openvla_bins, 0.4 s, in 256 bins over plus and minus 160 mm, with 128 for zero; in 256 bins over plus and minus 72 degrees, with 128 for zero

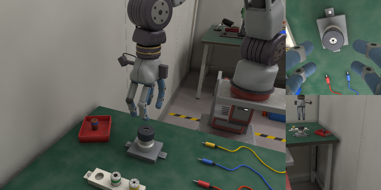R 11 37 546, -2 88 48, 52 -40 75, 56, tips 18 -36 147, 18 36 147, -18 35 147, -18 -35 147. Base. Camera 1213, 1 -88 -48

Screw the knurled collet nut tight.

128 118 122 128 128 128 112 128 128 128 128 128 128 128 128 128 128 128 128 128 128 128
